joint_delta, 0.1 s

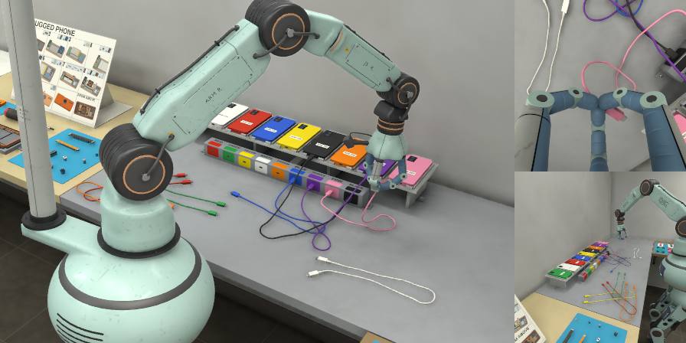R joints 36 44 80 0 58 -35, 442 -346 147, -13 2 -99, 99 -1 -13, 2, tips 0 -12 131, 7 2 133, -7 1 132. Torso joints 312. Base. Camera -861 -740 1019, 74 41 -53, 48 -87 0

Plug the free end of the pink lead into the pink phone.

R497513484500504503498t500501500i494499496m507499496 B500500500
